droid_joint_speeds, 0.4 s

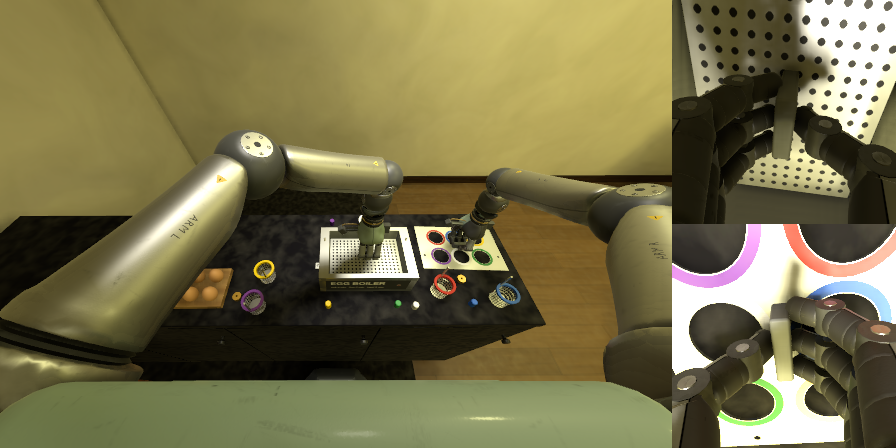R joints 83 42 -121 55 -56 15 110, 595 -469 903, 0 -1 -100, 100 -4 0, 6, tips 0 -13 144, 23 10 146, 0 10 146, -23 10 146. L joints 92 -14 -120 63 -65 20 -11, 513 -103 983, -10 1 -100, 100 1 -10, 5, tips 0 13 144, 23 -10 146, 0 -10 146, -23 -9 146. Torso joints 889. Base. Head 0 52. Camera 133 -4 1613, 62 0 -79, 0 -100 0

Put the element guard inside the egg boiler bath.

[0.00, 0.00, 0.00, -0.01, 0.00, 0.00, 0.00, 1.00, 0.000, 0.000, 0.000, 0.000, 0.000, 0.000, 0.000, 0.000, 0.000, 0.000, 0.000, 0.000, -0.12, -0.05, -0.08, -0.13, 0.06, -0.02, -0.05, 0.94, 0.000, 0.068, 0.038, 0.000, -0.044, 0.020, 0.000, -0.043, 0.019, 0.000, -0.046, 0.021, 0.000, 0.000, 0.000, 0.000, 0.00, 0.00]
